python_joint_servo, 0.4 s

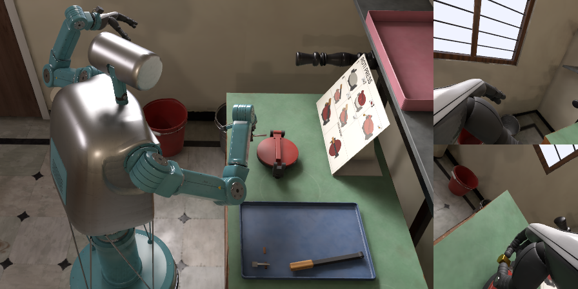R joints 63 12 -45 95 -145 85 169, 594 -35 827, 20 -20 -96, 55 83 -6, 5, tips 17 33 106, 18 59 108, 6 45 63. L joints -21 56 106 141 93 -97 89, 319 444 1113, 67 -45 -59, -54 -84 3, 96, tips 15 12 123, 21 -106 124, 4 -106 125. Torso joints 188. Base. Camera -178 -1131 2115, 35 62 -71, 88 -48 1
right.servo_j([1.099, 0.205, -0.780, 1.652, -2.534, 1.478, 2.956])
right.gripper.move(0.005)
right.move_thumb(0.017, 0.033, 0.106)
right.move_index(0.018, 0.059, 0.108)
right.move_middle(0.006, 0.045, 0.063)
left.servo_j([-0.364, 0.971, 1.843, 2.461, 1.619, -1.701, 1.552])
left.gripper.move(0.096)
left.move_thumb(0.015, 0.012, 0.123)
left.move_index(0.021, -0.106, 0.124)
left.move_middle(0.004, -0.106, 0.125)
torso.move(0.188)
base.move(0.000, 0.000, 0.000)

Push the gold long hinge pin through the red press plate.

right.servo_j([1.178, 0.062, -0.849, 1.331, -2.565, 1.302, 2.926])
right.gripper.move(0.000)
right.move_thumb(0.018, 0.041, 0.102)
right.move_index(0.020, 0.050, 0.102)
right.move_middle(0.007, 0.045, 0.063)
left.servo_j([-0.364, 0.969, 1.841, 2.462, 1.619, -1.699, 1.551])
